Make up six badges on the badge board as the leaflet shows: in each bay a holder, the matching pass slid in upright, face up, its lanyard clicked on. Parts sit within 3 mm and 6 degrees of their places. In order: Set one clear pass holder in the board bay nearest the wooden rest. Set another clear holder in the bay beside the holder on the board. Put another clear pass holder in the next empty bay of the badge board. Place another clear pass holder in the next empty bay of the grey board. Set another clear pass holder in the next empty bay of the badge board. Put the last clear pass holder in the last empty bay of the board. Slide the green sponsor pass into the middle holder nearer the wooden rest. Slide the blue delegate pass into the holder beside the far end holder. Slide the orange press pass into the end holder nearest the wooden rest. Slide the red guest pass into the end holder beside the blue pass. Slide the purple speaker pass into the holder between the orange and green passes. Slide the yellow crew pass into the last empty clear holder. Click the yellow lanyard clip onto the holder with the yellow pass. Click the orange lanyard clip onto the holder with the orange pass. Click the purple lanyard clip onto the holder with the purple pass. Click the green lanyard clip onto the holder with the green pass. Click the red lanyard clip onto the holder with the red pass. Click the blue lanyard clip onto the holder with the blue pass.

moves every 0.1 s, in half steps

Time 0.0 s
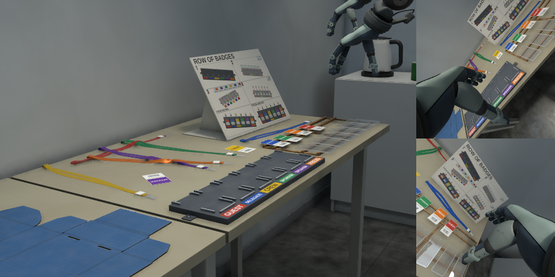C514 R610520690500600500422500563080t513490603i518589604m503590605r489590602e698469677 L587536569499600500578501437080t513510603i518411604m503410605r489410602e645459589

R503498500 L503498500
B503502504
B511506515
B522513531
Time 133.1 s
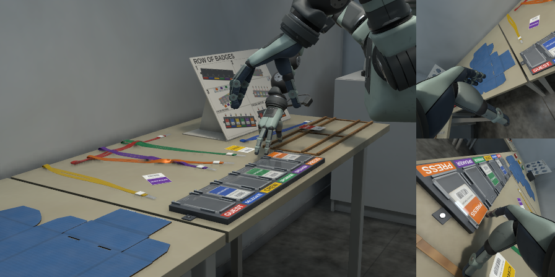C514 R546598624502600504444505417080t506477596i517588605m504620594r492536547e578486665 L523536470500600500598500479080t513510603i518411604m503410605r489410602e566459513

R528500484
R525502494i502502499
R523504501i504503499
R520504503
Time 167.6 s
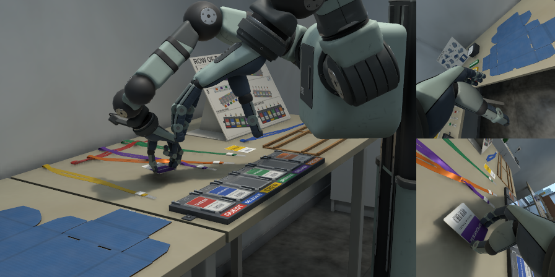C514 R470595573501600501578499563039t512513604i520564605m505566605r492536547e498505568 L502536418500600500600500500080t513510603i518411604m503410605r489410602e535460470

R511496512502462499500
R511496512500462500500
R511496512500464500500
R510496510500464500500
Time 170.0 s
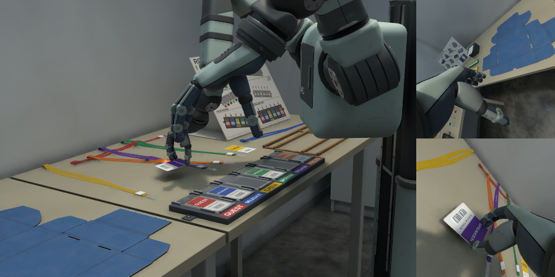C514 R480593584499600505431495572039t512513604i520564605m506566605r492536547e508483572 L502536418500600500600500500080t513510603i518411604m503410605r489410602e535459470

R505498506499478498500
hold
hold
hold
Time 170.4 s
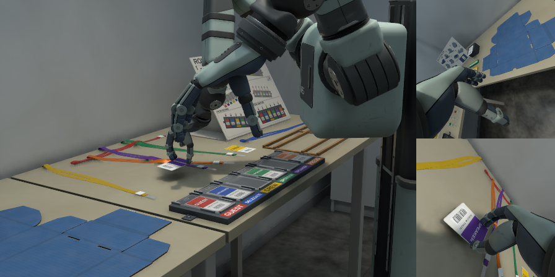C514 R480593584499600505424496565039t512513604i520564605m506566605r492536547e508482575 L502536418500600500600500500080t513510603i518411604m503410605r489410602e535459470

hold
hold
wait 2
R504500505500484500500
R506500508500468500500
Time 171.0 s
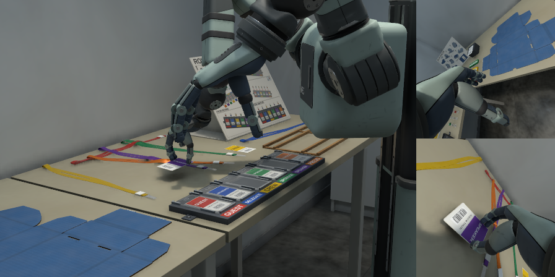C514 R480593584499600505422496562039t512513604i520564605m506566605r492536547e508482575 L502536418500600500600500500080t513510603i518411604m503410605r489410602e535459470

R510498510500462500500
R507498510500464500500
R500500507500464500500
R495500506500462500500
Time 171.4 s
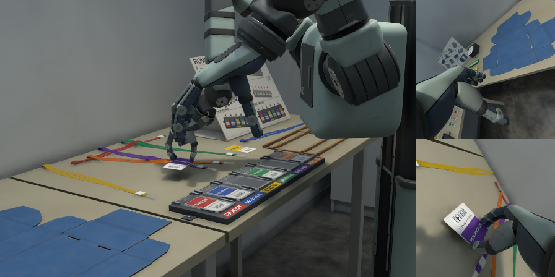C514 R481593586498600505408496538039t512513604i520564605m506566605r492536547e508480584 L502536418500600500600500500080t513510603i518411604m503410605r489410602e535459470

R493500508499462498500
R494500509499462498500
R498500511500462500500
R501500512500462500500
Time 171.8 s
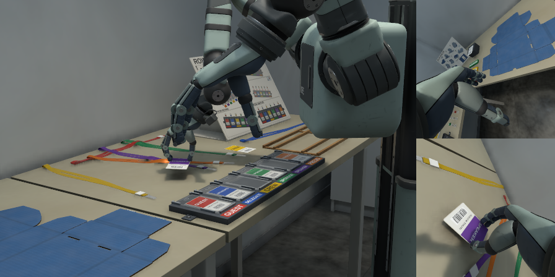C514 R479593588497600504401497512039t512513604i520564605m506566605r492536547e511480604 L502536418500600500600500500080t513510603i518411604m503410605r489410602e535459470

R506498511502462499500
R508498511502462499500
R514500509500462500500
R516500508500462500500
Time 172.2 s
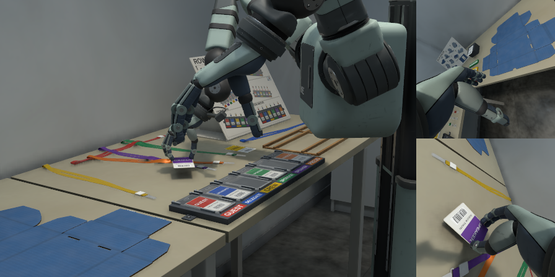C514 R481593590497600504401497485039t512513604i520564605m506566605r492536547e519484625 L502536418500600500600500500080t513510603i518411604m503410605r489410602e535459470

R520500507500462500500
R522498506500460500500
R524500505502460499500e545522551
R521500505502462499500e539518539
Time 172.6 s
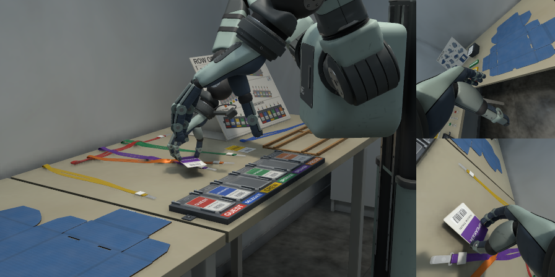C514 R485593591496600503409498458039t512513604i520564605m506566605r492536547e529489638 L502536419500600500600500500080t513510603i518411604m503410605r489410602e535460470

R515500504500462500500
R509498506500462500500
R509498508500462500500
R508498507500464500500
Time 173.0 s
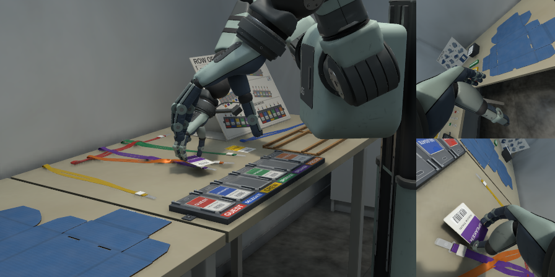C514 R487593592495600502424498435039t512513604i520564605m506566605r492536547e535491643 L502536419500600500600500500080t513510603i518411604m503410605r489410602e535460470

R508500507502464499500
R508500507502462499500
R508500507502462499500
R508498507500464500500
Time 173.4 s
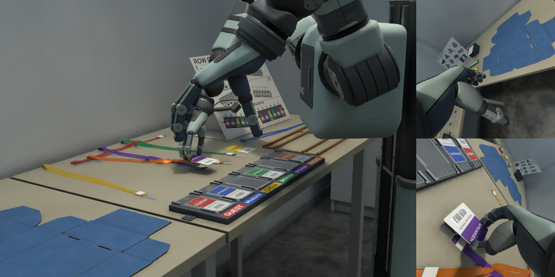C514 R488593594495600502445499416039t512513604i520564605m506566605r492536547e535490643 L502536419500600500600500500080t513510603i518411604m503410605r489410602e535460470

R508498507499470498500
R506500505499478498500
hold
hold
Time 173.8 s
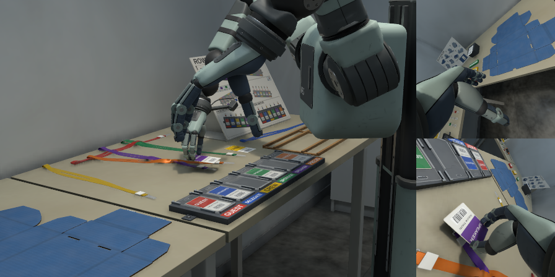C514 R489594595496600501460499409039t512513604i520564605m506566605r492536547e535490643 L502536419500600500600500500080t513510603i518411604m503410605r489410602e535460470

R502498499
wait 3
R502498499
hold
R502498499501498502500
hold
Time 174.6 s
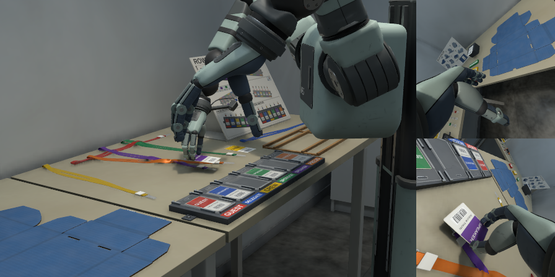C514 R489593595495600501460499408039t512513604i520564605m506566605r492536547e534490643 L502536419500600500600500500080t513510603i518411604m503410605r489410602e535460470

R502498499500500500500
hold
B497501495
R503500500 B489505481
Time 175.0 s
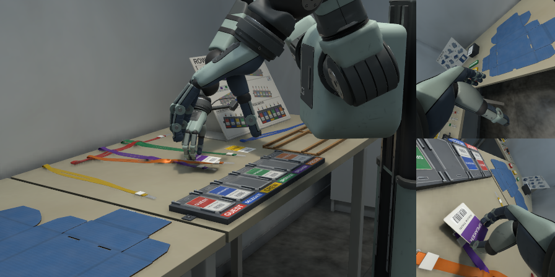C514 R490593595496600501459499409039t512513604i520564605m506566605r492536547e535490643 L501536419500600499600500499080t513510603i518411604m503410605r489410602e535460470

B478510462
B470514448
B468515444
B471513450
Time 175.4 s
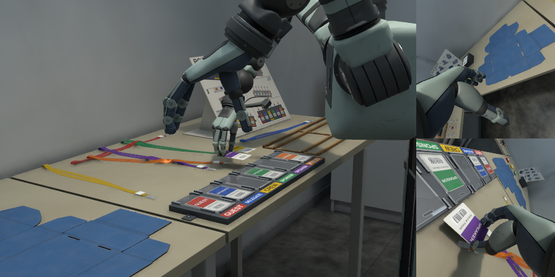C514 R514593602495600502446499416039t512513604i520564605m506566605r492536547e562490643 L499536426499600500599501485080t513510603i518411604m503410605r489410602e538460472

B478509463
B490505482
hold
hold
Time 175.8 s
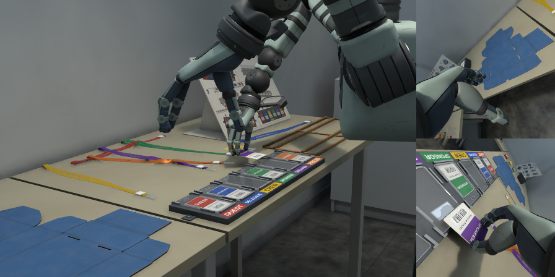C514 R520593604496600502442499419039t512513604i520564605m506566605r492536547e574490641 L497536429500600500598500480080t513510603i518411604m503410605r489410602e539460472

hold
hold
hold
hold
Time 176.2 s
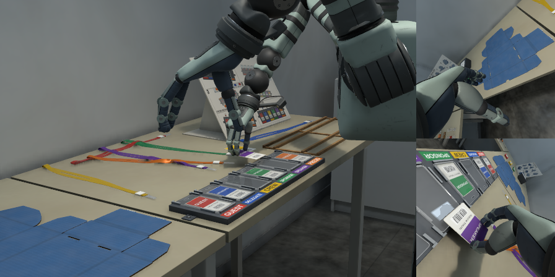C514 R520593604496600502442499419039t512513604i520564605m506566605r492536547e574490642 L497536429499600500598501480080t513510603i518411604m503410605r489410602e539460472

hold
hold
R500506500
R501510502
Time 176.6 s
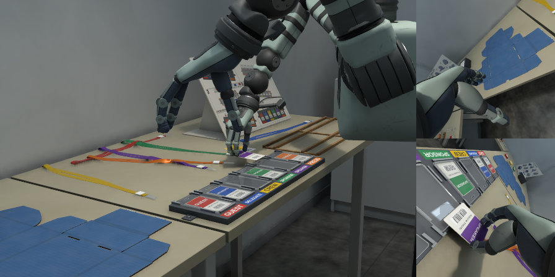C514 R520594604496600502442499419039t512513604i520564605m506566605r492536547e574490642 L497536429500600500598500480080t513510603i518411604m503410605r489410602e539460472

R503508500
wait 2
R502498499
hold
R504504502
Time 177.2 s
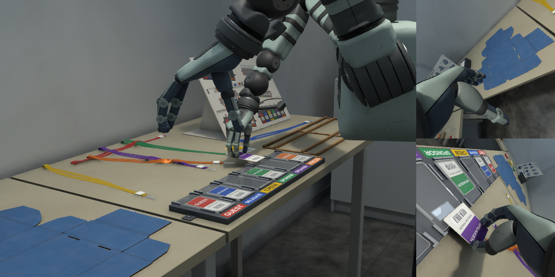C514 R520595604496600502442499419039t512513604i520564605m506566605r492536547e573491642 L497536429500600500598500480080t513510603i518411604m503410605r489410602e539460472

R507510502500498500500
R508510501
R509508498
R511504494
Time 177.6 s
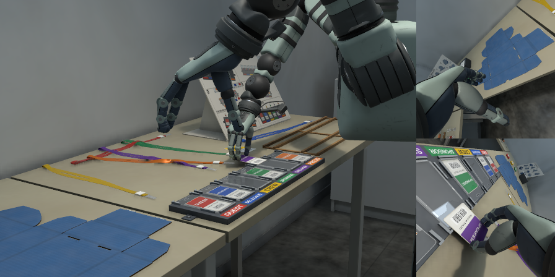C514 R521597604496600502443499418039t512513604i520564605m506566605r492536547e573493643 L497536429500600500598500480080t513510603i518411604m503410605r489410602e539460472

R513500490
R514498489
R519498489
R522498486
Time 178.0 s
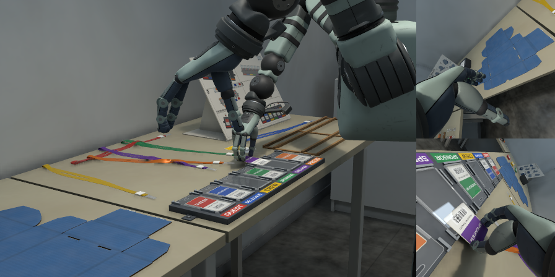C514 R525597602496600502443499418039t512513604i520564605m506566605r492536547e574492643 L497536429500600500598500480080t513510603i518411604m503410605r489410602e539460472

R520498487
R513498490
hold
hold
hold
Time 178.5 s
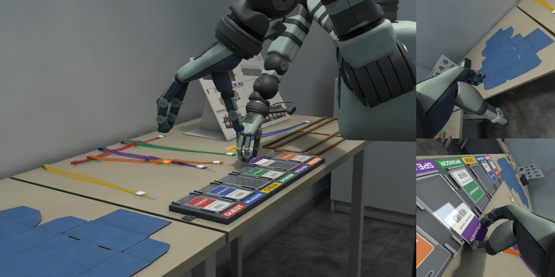C514 R527597601496600502443499418039t512513604i520564605m506566605r492536547e575492643 L497536429500600500598500480080t513510603i518411604m503410605r489410602e539460472

Rt498490500i500506500m500505501
Rt498493501
Rt498488500i499506500m501505501
Rt498489499i499504500m500506500
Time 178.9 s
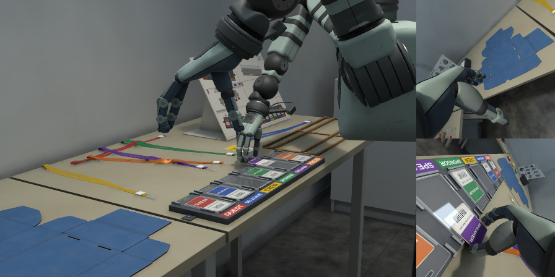C514 R527597601496600502443499418053t510504605i519570605m506571606r492536547e575492643 L497536429500600500598500480080t513510603i518411604m503410605r489410602e539460472

Rt498489498i498502500m499506500
Rt499491499m498506501
Rt499493499m498506500
Rt499493499m499506500
